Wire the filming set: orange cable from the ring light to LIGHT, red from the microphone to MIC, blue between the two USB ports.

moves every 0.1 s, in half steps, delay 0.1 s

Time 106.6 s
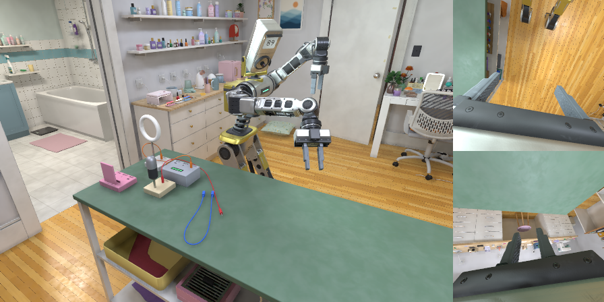C525 R565604448497571430600500495032e505571528 L606574593501600500553500585110e611533665

B468500500
B475500500
B482500500
B489500500
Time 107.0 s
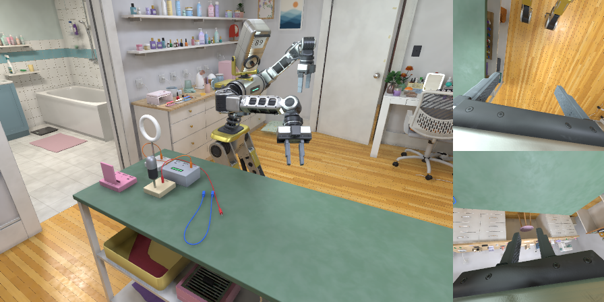C525 R555604455497571430600500495032e497571533 L596574600501600500553500585110e603533670

B496500499
B500500491
B500500478
R496500498 B499500464
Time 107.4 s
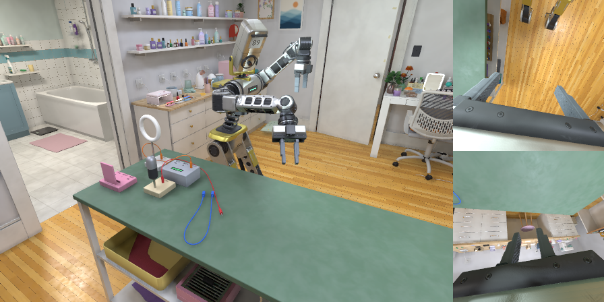C525 R551604456496571430600500494032e493571535 L593574600500600500554500584110e601533671

R494500499 B498500452
R496500500 L496500498 B498500442
B498500434
R498500499 B498500429
